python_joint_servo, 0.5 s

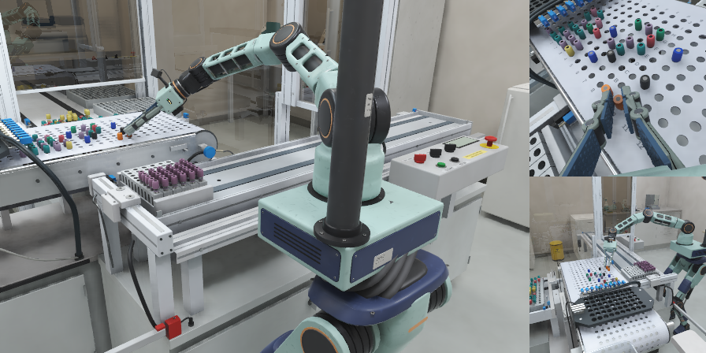R joints 28 72 50 56 6 43 -80, 797 111 95, 40 69 -60, 87 -50 2, 14. Torso joints 336. Base. Camera -480 624 472, 72 -59 -37, -63 -78 2
arm.servo_j([0.486, 1.260, 0.869, 0.977, 0.100, 0.747, -1.400])
arm.gripper.move(0.014)
torso.move(0.336)
base.move(0.000, 0.000, 0.000)

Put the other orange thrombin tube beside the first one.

arm.servo_j([0.485, 1.264, 0.867, 0.976, 0.100, 0.744, -1.402])
arm.gripper.move(0.026)
